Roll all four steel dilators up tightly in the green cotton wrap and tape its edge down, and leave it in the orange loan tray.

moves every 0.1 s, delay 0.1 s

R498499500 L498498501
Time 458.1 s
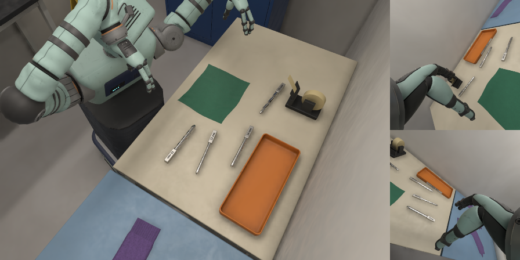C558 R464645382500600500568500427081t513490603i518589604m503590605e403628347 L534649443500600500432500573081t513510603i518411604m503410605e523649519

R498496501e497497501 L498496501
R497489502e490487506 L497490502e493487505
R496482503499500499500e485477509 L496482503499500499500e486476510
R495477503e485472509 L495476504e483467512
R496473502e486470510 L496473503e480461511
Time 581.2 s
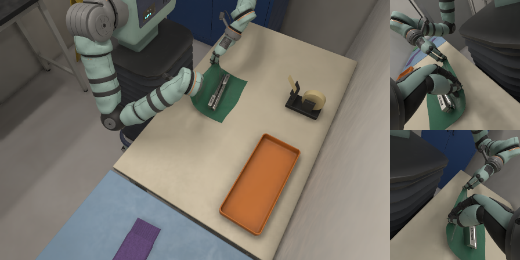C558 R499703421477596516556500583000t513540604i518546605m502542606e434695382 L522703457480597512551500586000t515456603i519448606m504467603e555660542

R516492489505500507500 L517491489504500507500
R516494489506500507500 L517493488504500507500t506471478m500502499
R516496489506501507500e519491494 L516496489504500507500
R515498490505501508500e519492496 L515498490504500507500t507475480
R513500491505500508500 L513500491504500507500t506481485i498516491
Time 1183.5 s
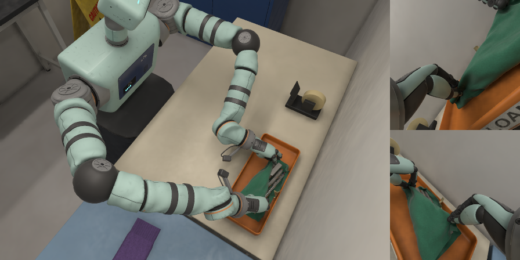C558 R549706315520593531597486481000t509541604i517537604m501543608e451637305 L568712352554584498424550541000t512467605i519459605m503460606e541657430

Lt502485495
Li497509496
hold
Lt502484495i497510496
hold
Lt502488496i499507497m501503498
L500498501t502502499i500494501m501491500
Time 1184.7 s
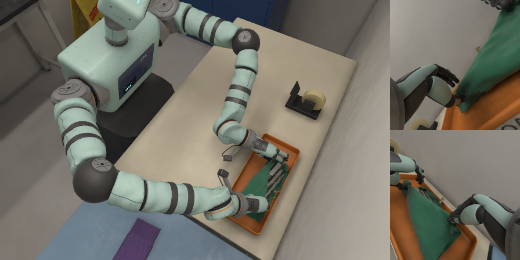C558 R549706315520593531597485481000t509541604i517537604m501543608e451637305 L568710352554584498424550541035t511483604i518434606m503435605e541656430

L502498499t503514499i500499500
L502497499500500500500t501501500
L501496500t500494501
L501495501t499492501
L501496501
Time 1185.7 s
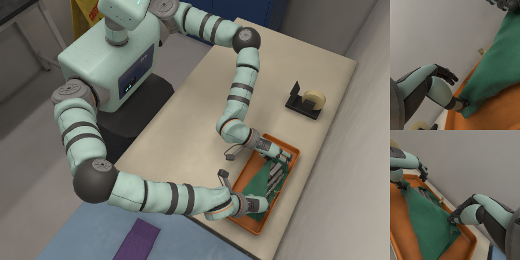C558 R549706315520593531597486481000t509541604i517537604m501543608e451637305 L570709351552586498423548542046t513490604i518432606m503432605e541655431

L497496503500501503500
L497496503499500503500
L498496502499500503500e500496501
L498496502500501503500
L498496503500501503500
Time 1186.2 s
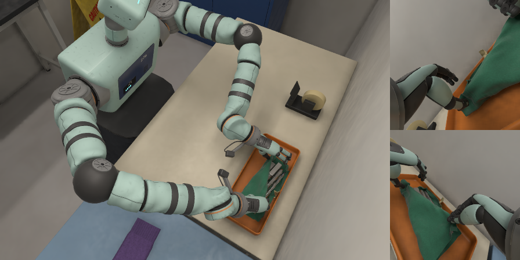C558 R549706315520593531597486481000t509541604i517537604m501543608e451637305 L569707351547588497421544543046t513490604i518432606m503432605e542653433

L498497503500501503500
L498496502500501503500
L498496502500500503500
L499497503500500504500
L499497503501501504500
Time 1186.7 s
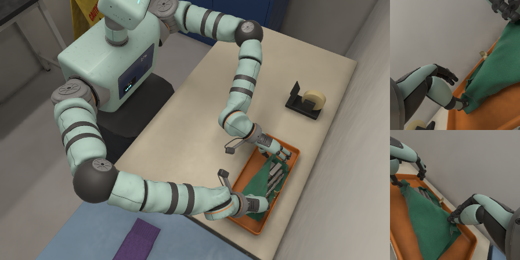C558 R549706315520593531597486481000t509541604i517537604m501543608e451637305 L567707352541591496419539544046t513490604i518432606m503432605e543651434

L499496502501501504500
L499496502500501504500
L499496502500501504500
L499496502500500504500
L499496502500500504500
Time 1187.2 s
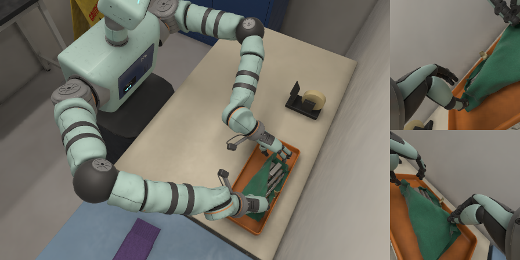C558 R549706315520593531597486481000t509541604i517537604m501543608e451637305 L567705353534594497417532545046t513490604i518432606m503432605e544650436

L499496502501501504500
L499496502501501504500
L499496501500501504500
L499496502500501504500
L499497502500500504500
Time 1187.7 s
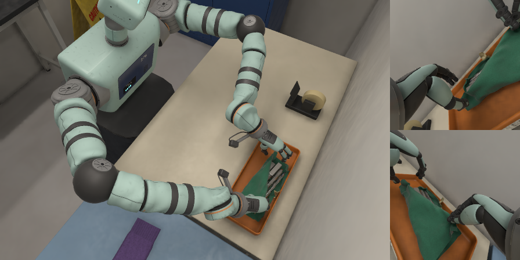C558 R549706315520593531597486481000t509541604i517537604m501543608e451637305 L567704353526597497415524547046t513490604i518432606m503432605e545649438

L499496502500500505500
L499496502501501505500
L499496502501501504500
L499497502500501504500
L499497502500501504500
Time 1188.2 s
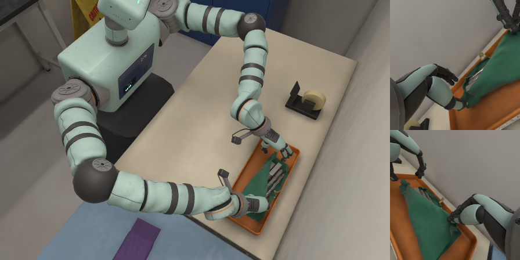C558 R549706315520593531597486481000t509541604i517537604m501543608e451637305 L566703353518598498414517548046t513490604i518432606m503432605e545648439

L499497501500500503500
L499497501500500501500
hold
hold
R496495504499500500500
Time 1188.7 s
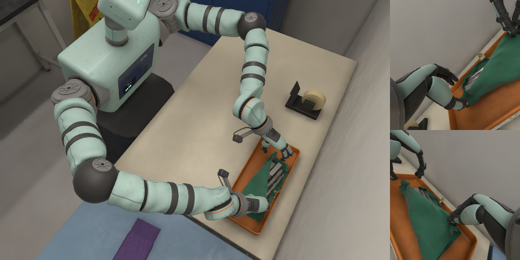C558 R549706315520593531597486481000t509541604i517537604m501543608e451637305 L566703353515599498414514549046t513490604i518432606m503432605e545648440

R493493506499501499500
R491492507499501498500
R490492507
R491493507499500499500
R491494507499500498500
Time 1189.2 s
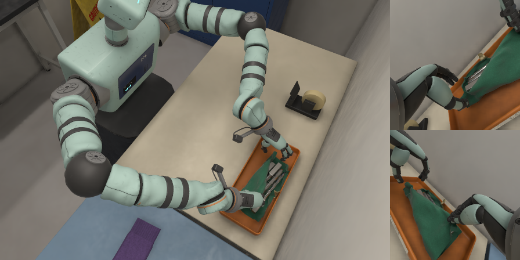C558 R545703317522593530597483480000t509541604i517537604m501543608e449631306 L566703353515599498414514549046t513490604i518432606m503432605e545648440

R490494507500500498500
R490494507500500498500
hold
hold
R499499502
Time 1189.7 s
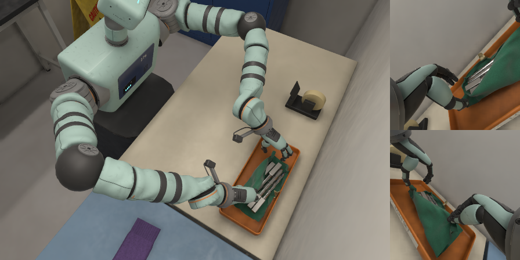C558 R541702320525592529596480480000t509541604i517537604m501543608e446626307 L566703353515599498414514549046t513490604i518432606m503432605e545648440

hold
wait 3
Lt513493501i500492499m500497501
Lt536474495i501476495m500483501
Lt545455481i503460486m500462497
Lt533442466i504458479m500449484
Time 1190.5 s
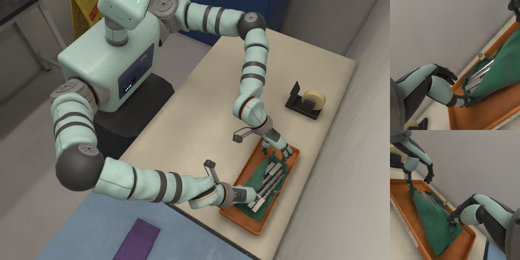C558 R541702320525592529596480480000t509541604i517537604m501543608e446626307 L566703353515599498414514549046t535479604i519418604m503422607e545648440

Lt503442461i503474484m501457480
Lt488460472
Lt488480485i501494494m501494495
Lt494494496i500502501m500504503
Lt500501500i499521509m500519511
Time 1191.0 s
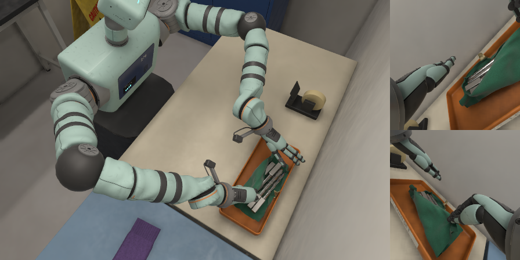C558 R541702320525592529596480480000t509541604i517537604m501543608e446626307 L566703353515599498414514549024t551415564i522384585m504374588e545648440

Lt503503503i498541508m500538510
Lt502504504i498542502m500546502
Lt504504503i498529494m500537494
hold
Lt502502501
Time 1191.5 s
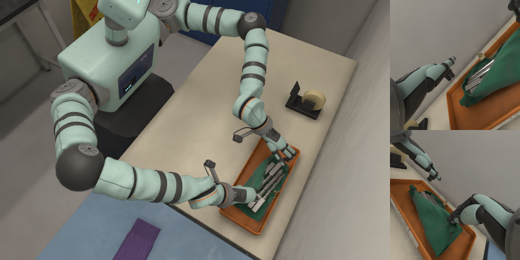C558 R541702320525592529596480480000t509541604i517537604m501543608e446626307 L566703353515599498414514549000t552418566i520428591m504422597e545648440

hold
L499499501500500501500
R498498502500499499500 L496499498499500503500
R496499503501498498500 L492499495498500504500
R495499503502498498500 L490499493497500505500
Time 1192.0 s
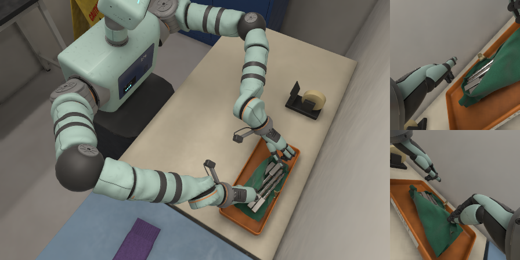C558 R541702320526592530596479481000t509541604i517537604m501543608e445627306 L565703352512599497413512549000t554420567i519432588m504429593e545648439

R495499502503499498500 L490499492497500506500
R496499503503499497500 L490499492497500506500
R496498503502498497500 L491499493497501506500
R495498504502498498500 L490499493497501506500
R495499504502498498500 L489500491498500506500
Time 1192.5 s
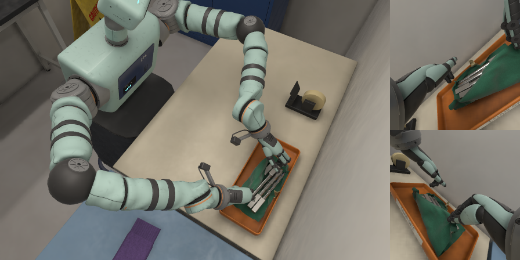C558 R539702321529589535596476483000t509541604i517537604m501543608e441632302 L560703348502600492413506549000t554420567i519432588m504429593e544650437

R496499504502498498500 L488501490498500505500
R496499503502499498500 L487503489498500504500e494503489
R496499503503499497500 L487504488498500503500
R496498503 L488504488
R497498502501499499500 L489505488
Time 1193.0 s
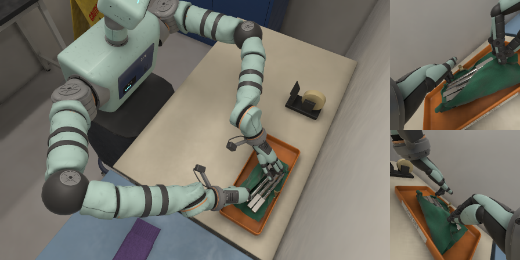C558 R537702322531586540595473484000t509541604i517537604m501543608e435639298 L553706340493599488413500549000t554420567i519432588m504429593e541652431

L490505489
R499499502 L493503495
L498499500
hold
hold
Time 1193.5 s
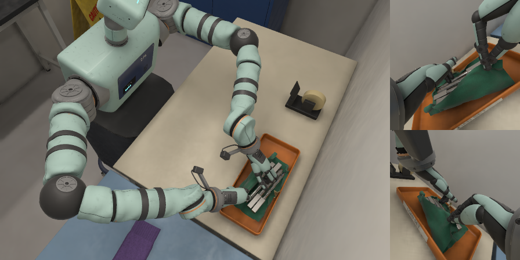C558 R537702322531586541595472485000t509541604i517537604m501543608e435640298 L550708336493599488413500549000t554420567i519432588m504429593e539653427

hold
hold
L496503499499500501500
L494507498497501502500
L495508499497501501500
L497508500497500501500
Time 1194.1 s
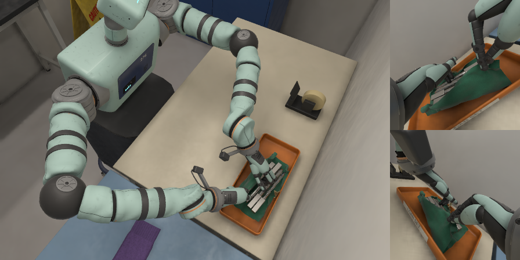C558 R537702322531586541595472485000t509541604i517537604m501543608e435641298 L548710335491599486413500549000t554420567i519432588m504429593e539655427

L498507501
L498506502498500501500
L498506503498500501500
L497504504498500501500
L496501505498500501500
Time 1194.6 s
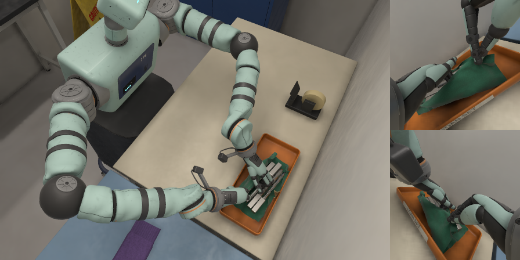C558 R537702322531586541595472485000t509541604i517537604m501543608e435640298 L547714335490598482413500549000t554420567i519432588m504429593e540658428

L496499506498500501500
L495498507
L496498507499500501500
L497499506499500501500
L497499507
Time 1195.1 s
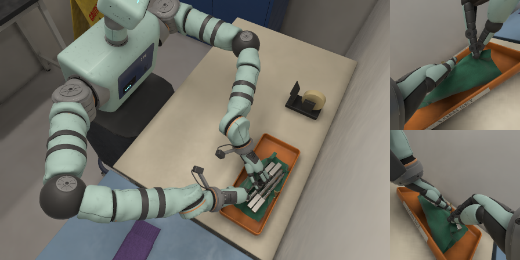C558 R537702322531586541595472485000t509541604i517537604m501543608e435641298 L545715337488597479413500549000t554420567i519432588m504429593e542658431

L498498508
L498498508
L498498507
L499498507
hold
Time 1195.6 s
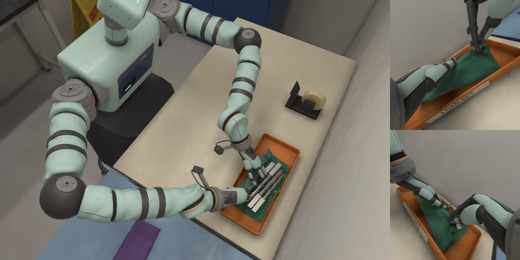C558 R537702322531586541595472485000t509541604i517537603m501543608e435641298 L544715340488597479413500549000t554420567i519432588m504429593e543658434

L499499502
hold
hold
R502498500 L499498503
R505498499501500501500
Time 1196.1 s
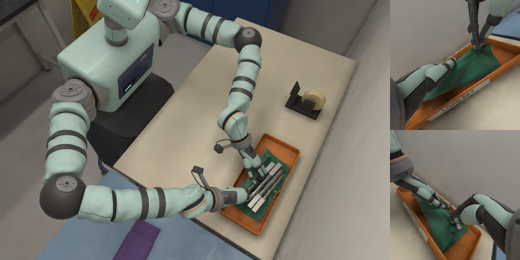C558 R537702322531586541595472485000t509541604i517537603m501543608e435641298 L544715341488597479413500549000t554420567i519432588m504429593e544658435

R507499498501500502500 L500498503
R507499498500500502500 L501498503
R506499498500500502500 L500498503
R506499498 L500498504
R506500498500501501500
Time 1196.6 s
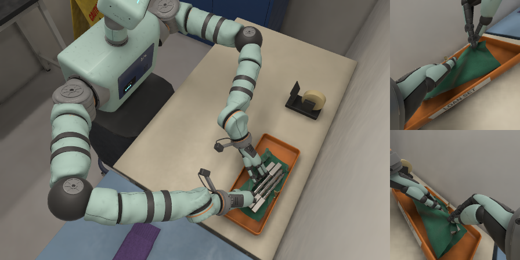C558 R541703319528586542596476485000t509541604i517537603m501543608e438644298 L544715343488597479413500549000t554420567i519432588m504429593e544658436

R506501498500501502500 L500498503
R506500498500500502500
R505500498
R502500500500500501500
hold
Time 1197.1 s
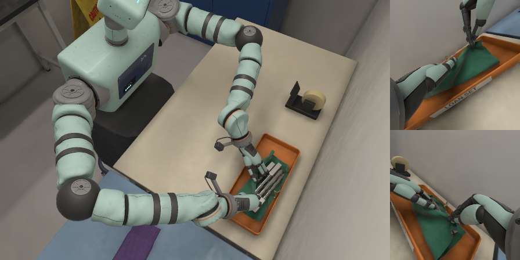C558 R544704318526587542597479484000t509541604i517537603m501543608e441646298 L544715343488597479413500549000t554420567i519432588m504429593e544658436

hold
hold
R500498501
hold
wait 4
R497497503501500499500 L503498499
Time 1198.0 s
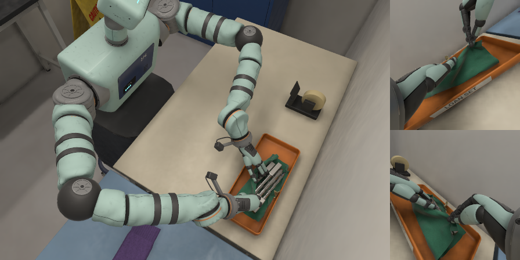C558 R544704318526587542597479484000t509541604i517537603m501543608e441646298 L544715343488597479413500549000t554420567i519432588m504429593e544658436

R494496505 L507498497
R492495505502499498500 L509498496
R493495505502499498500 L509497496
R493496505502500498500 L509497496
R493496505 L508495496500500499500e497498494
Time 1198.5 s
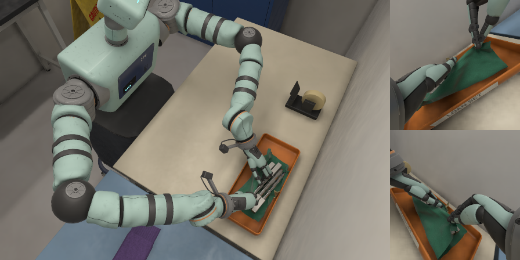C558 R541703319528585545596477484000t509541604i517537603m501543608e437647297 L548715341488597479413499549000t554420567i519432588m504429593e544658435

R496497503501499499500 L506487497501502498500
L503479499502504498500
R499498502500500500500 L502474500503505497500
L501473501504505497500
L501474501504505497500
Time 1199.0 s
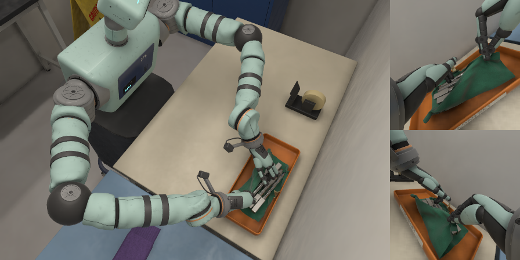C558 R540702320529584546596476484000t509541604i517537603m501543608e435647296 L552706339491598484416501554000t554420567i519432588m504429593e543652433

L500477501503505498500
L500485501502503499500
hold
hold
hold
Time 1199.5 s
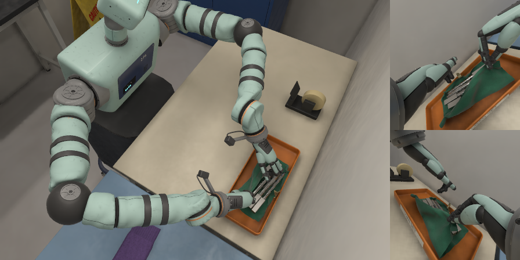C558 R540702320529584546596476484000t509541604i517537603m501543608e435647296 L552698339492599489419500559000t554420567i519432588m504429593e542649433

hold
hold
R500498502
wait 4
R499498502 Lt501503502i501503502m499504502
Lt501503501
Lt504505502i501503502
Lt513512503i500503502m500504502
Lt513512503i500503502m500504502
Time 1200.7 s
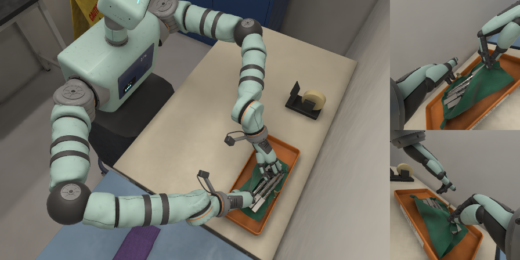C558 R540702320529584546596476484000t509541604i517537603m501543608e435647296 L552698339492599489419500559000t555422568i520435590m503433595e542649433

Lt513512503i500503502
Lt512513502i500503502m500504502
Lt511514501i500503502m500504502
Lt507513503i500503501
Lt504511503i500504501m500504501
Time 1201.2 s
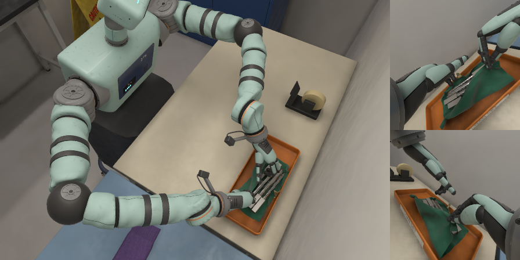C558 R540702320529584546596476484000t509541604i517537603m501543608e435647296 L552698339492599489419500559000t574440572i520439593m503438598e542649433

Lt504510502i500504501m500504501
Lt504512502m500504501
Lt505512500i499504501m500504501
Lt503513502m500505500
Lt503513501i499504501m500505499
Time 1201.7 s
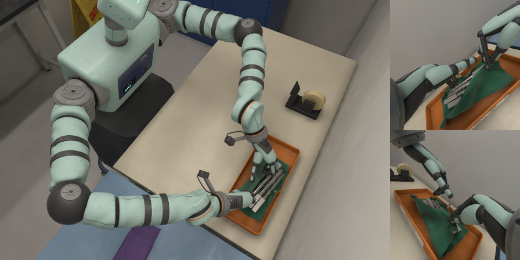C558 R540702320529584546596476484000t509541604i517537603m501543608e435647296 L552698339492599489419500559001t580457576i520444594m503444600e542649433

Lt504514500i500504501m500506499
Lt503514499i500504501m501506499
Lt502514500i500504501m501505499
Lt500511501i499504501m501506498
Lt500509500i499504501m500506498
